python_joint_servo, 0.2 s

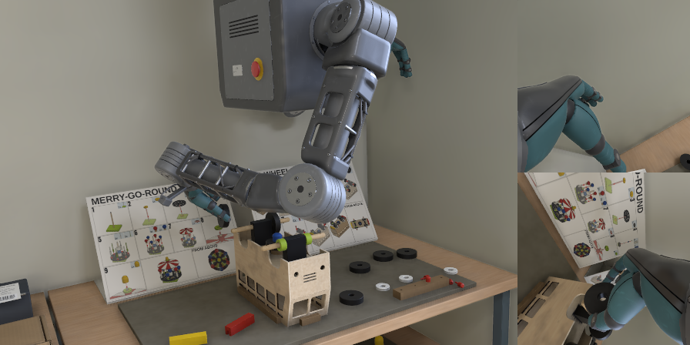R joints -23 9 -117 99 -72 -85 8, -125 120 236, 68 -13 -72, 7 99 -11, 36, tips 16 12 124, 15 81 125, 6 45 63, -10 43 56. L joints 49 34 -27 125 40 -115 44, 495 190 552, 0 0 -100, -100 0 0, 96, tips 15 12 123, 21 -106 124, 4 -106 125, -13 -107 122. Torso joints 580. Base. Camera -603 -1075 589, 43 88 -19, 89 -45 -6
right.servo_j([-0.397, 0.156, -2.037, 1.728, -1.264, -1.490, 0.144])
right.gripper.move(0.036)
right.move_thumb(0.016, 0.012, 0.124)
right.move_index(0.015, 0.081, 0.125)
right.move_middle(0.006, 0.045, 0.063)
right.move_ring(-0.010, 0.043, 0.056)
left.servo_j([0.862, 0.594, -0.467, 2.187, 0.702, -2.009, 0.767])
left.gripper.move(0.096)
left.move_thumb(0.015, 0.012, 0.123)
left.move_index(0.021, -0.106, 0.124)
left.move_middle(0.004, -0.106, 0.125)
left.move_ring(-0.013, -0.107, 0.122)
torso.move(0.580)
base.move(0.000, 0.000, 0.000)

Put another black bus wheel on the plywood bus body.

right.servo_j([-0.402, 0.145, -2.046, 1.578, -1.330, -1.474, 0.166])
right.gripper.move(0.020)
right.move_thumb(0.016, 0.037, 0.120)
right.move_index(0.017, 0.057, 0.121)
left.servo_j([0.861, 0.594, -0.468, 2.188, 0.701, -2.008, 0.767])
